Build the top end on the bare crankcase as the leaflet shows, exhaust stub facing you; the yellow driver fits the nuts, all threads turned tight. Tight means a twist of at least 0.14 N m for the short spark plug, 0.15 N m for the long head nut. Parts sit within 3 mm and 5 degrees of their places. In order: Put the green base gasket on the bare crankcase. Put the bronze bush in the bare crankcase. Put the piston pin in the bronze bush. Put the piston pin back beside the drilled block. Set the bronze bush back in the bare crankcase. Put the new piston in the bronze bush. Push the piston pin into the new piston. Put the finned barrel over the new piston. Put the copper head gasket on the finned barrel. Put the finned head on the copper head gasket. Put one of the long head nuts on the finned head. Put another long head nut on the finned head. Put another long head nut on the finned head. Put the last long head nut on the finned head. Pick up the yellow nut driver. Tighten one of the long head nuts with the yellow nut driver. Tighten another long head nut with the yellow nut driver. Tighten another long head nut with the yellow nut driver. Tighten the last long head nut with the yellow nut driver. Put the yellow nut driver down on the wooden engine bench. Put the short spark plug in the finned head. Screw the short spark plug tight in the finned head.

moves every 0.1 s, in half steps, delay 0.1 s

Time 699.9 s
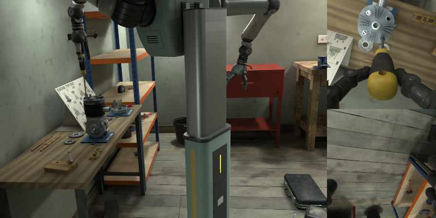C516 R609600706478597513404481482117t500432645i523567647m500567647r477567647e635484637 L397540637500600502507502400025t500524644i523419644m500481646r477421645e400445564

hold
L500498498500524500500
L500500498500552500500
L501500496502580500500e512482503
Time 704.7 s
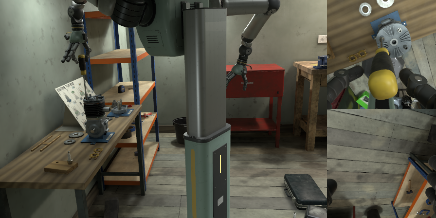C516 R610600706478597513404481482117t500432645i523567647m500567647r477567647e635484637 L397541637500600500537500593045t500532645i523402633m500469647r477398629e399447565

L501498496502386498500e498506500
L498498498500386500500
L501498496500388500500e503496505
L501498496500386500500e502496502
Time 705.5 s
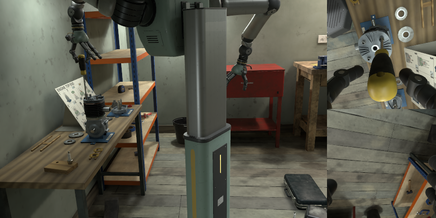C516 R609600706478597513404481482117t500432645i523567647m500567647r477567647e635484637 L397541637500600500403500523045t500532645i523398630m500469647r477398630e398448564

L500498498500386498500e503498503
L503498497500386498500e502500502
L501498496500386500500e502498502
L501498496500386500500e502498502
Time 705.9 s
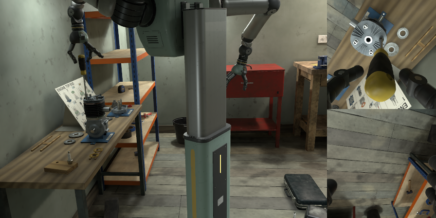C516 R610600706478597513404481482117t500432645i523567647m500567647r477567647e635484637 L397541637500600500420500441045t500532645i523398630m500469647r477398630e399448565

L499498496500386498500e498504502
L499500496500386498500e500502502
L501500496500386500500e500502502
L501498496500388500500e503498503
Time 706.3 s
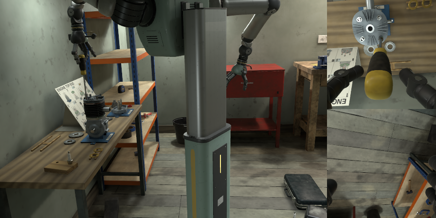C516 R609600706478597513404481482117t500432645i523567647m500567647r477567647e635484637 L397541637500600500493500400045t500532645i523398630m500469647r477398630e398448565

L500498498500386498500
L500498498502386498500e498504502
L501498496500386500500e500498500
L499498494500394500500
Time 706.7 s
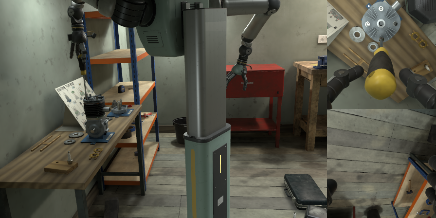C516 R609600706478597513404481482117t500432645i523567647m500567647r477567647e635484637 L397541637500600500570500429045t500532645i523398630m500469647r477398630e398448565

L501500496500432500500
L501500496500474500500
hold
hold
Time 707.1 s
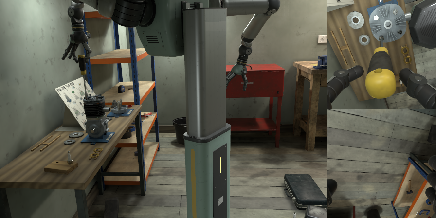C516 R609600706478597513404481482117t500432645i523567647m500567647r477567647e635484637 L397541637500600500589500454045t500532645i523398630m500469647r477398630e397450564

Lt500498500m500502500
L499498496500502500500t500495500m500505500
Lm500505500
L498498498500502500500t500495500m500505500
L500500498500506500500t500495500m500505500
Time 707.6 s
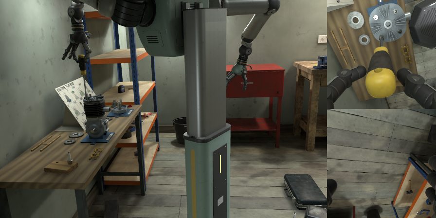C516 R609600706478597513404481482117t500432645i523567647m500567647r477567647e635484637 L397541637500600500588500453036t500528645i523398630m500474647r477398630e397450565

L501500496502510500500t500495500m500505500e504492501
L501498496502520500500t500495500m500505500
L501496496500536500500t500498500m500505499
L501500496500564500500t500492497i500502502m500514495r500502502
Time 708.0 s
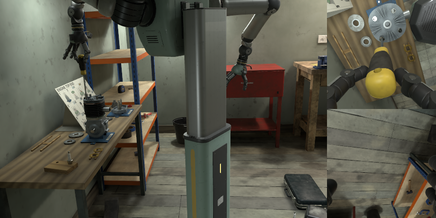C516 R610600706478597513404481482117t500432645i523567647m500567647r477567647e635484637 L397541637500600500579500439030t500525645i523398630m500477647r477398630e398449564

L500500498500590500500t500487495i500505505m500522491r500505505e511482505
L500498498500602500500t500483493i500508507m500526489r500507506
L501498496500604500500t500481493m500528488r500507505
L501496496502606502500t500480492i500506505m500530486r500506505e516476503
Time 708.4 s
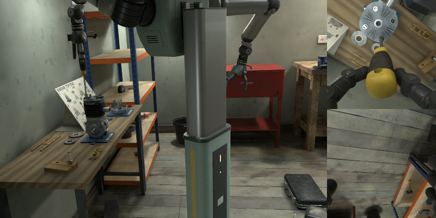C516 R609600706478597513404481482117t500432645i523567647m500567647r477567647e635484637 L397541637500600500519500402027t500523644i523404635m500479646r477404635e400445565

L501496496502606502500t500480492i500506504m500531486r500507505
L501496496500604500500r500507504
L501498496500604500500i500503502e507494506
L501498496500606500500r500505503e500502502
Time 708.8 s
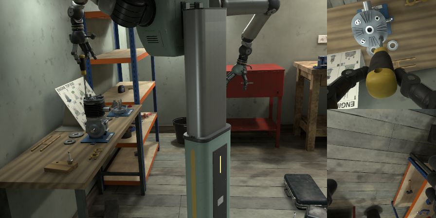C516 R610600706478597513404481482117t500432645i523567647m500567647r477567647e635484637 L397541637500600500443500418027t500523644i523414642m500479646r477413641e403441565

L499498496500604502500r500507504
L499498496500604502500e502500502
L501496496500604502500
L501498496500604500500e500504502
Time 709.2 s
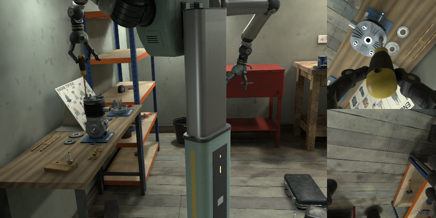C516 R609600706478597513404481482117t500432645i523567647m500567647r477567647e635484637 L397541637500600500402500482027t500523644i523414642m500479646r477419644e403441565

L501498496500606500500e498504502
L499498496500606502500e498504502
L500498498502604502500
L500498498500604500500e502500502
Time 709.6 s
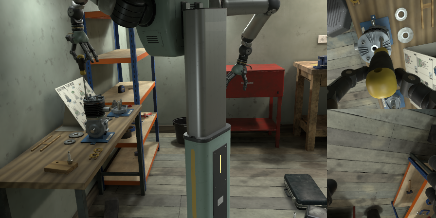C516 R609600706478597513404481482117t500432645i523567647m500567647r477567647e635484637 L397541637500600500418500557026t500523644i523414642m500479646r477419644e403441565

L501498496500604502500
L501498496500604502500e500502502
L501498496500606500500
L499498496500604500500e498502500
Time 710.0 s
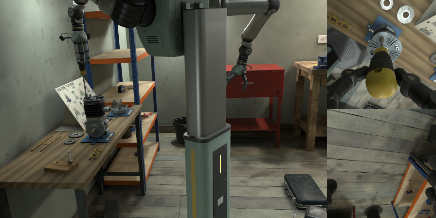C516 R610600706478597513404481482117t500432645i523567647m500567647r477567647e635484637 L397541637500600500483500599026t500523644i523413642m500479646r477420644e403441566

L499498496502604502500
L501498496502606500500e500502500
L501498496500604500500e500504502
L501498496500604502500e499504504
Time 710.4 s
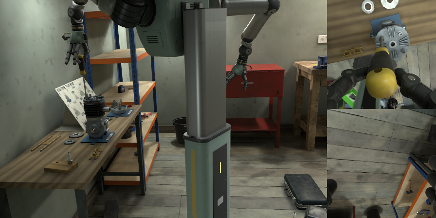C516 R609600706478597513404481482117t500432645i523567647m500567647r477567647e635484637 L397541637500600500558500581026t500523644i523413642m500479646r477420644e403441565

L500498498500604502500
L500498498500606500500
L501498496500606500500
L501498496502604500500
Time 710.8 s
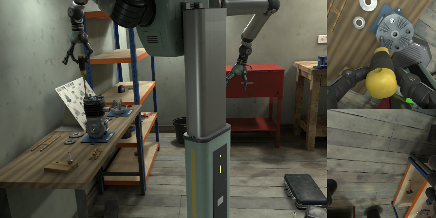C516 R609600706478597513404481482117t500432645i523567647m500567647r477567647e635484637 L397541637500600500599500516026t500523644i523413642m500479646r477420644e405439566

L501498496502598500500
L501498496500562500500
L501498496500522500500
hold
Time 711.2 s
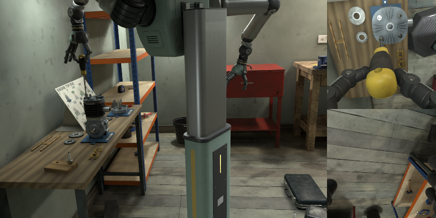C516 R609600706478597513404481482117t500432645i523567647m500567647r477567647e635484637 L397541637500600500595500469026t500523644i523413642m500479646r477420644e408436567

hold
Lt500490497i500499499m500516495
L501498496500498502500t500501500i500499500m500501500
Lm500499500
L501498496500498500500i500499499
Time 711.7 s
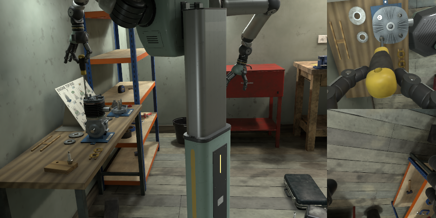C516 R609600706478597513404481482117t500432645i523567647m500567647r477567647e635484637 L397541637499600500595501470030t500525645i523414642m500477647r477420644e408436567

L499498496500496498500t500500499
L499500496500490500500t500501500i500501501m500500499
L500500498500478500500t500505500m500496500r500499499
L500498498500466500500t500508500i500492494m500492500r500489493
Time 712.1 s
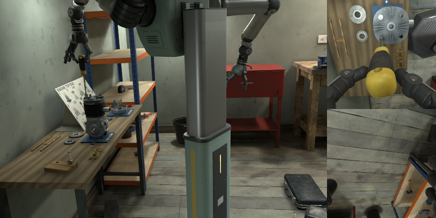C516 R609600706478597513404481482117t500432645i523567647m500567647r477567647e635484637 L397541637500600500598500479033t500526644i523414642m500476646r477420644e407436567

L501498496500446500500i500489492m500493500r500484490
L501498496500424500500t500504500i500491493m500496500r500484490
L499498496502404500500r500489492
L499500496502392498500i500490492r500493494
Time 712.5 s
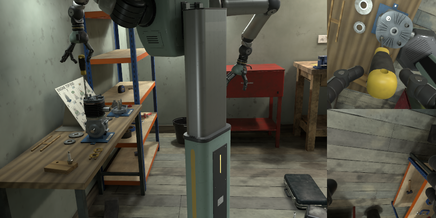C516 R610600706478597513404481482117t500432645i523567647m500567647r477567647e635484637 L397541637500600500595500533045t500532644i523407637m500469646r477401633e404440566

L499500496500388498500i500490491
L501498496500386500500i500491493r500497498
L501498496500386500500i500496496
L501500496500386498500i500496496r500496496
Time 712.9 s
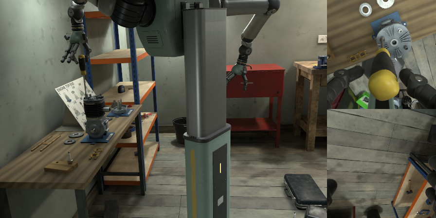C516 R609600706478597513404481482117t500432645i523567647m500567647r477567647e635484637 L397541637500600500538500593045t500532644i523399631m500469646r477401632e400446565

L501500496500386498500i500498498r500497497e489520502
L501498496500386500500e501500504
L501498496500386500500
L501498496500386500500e502498502
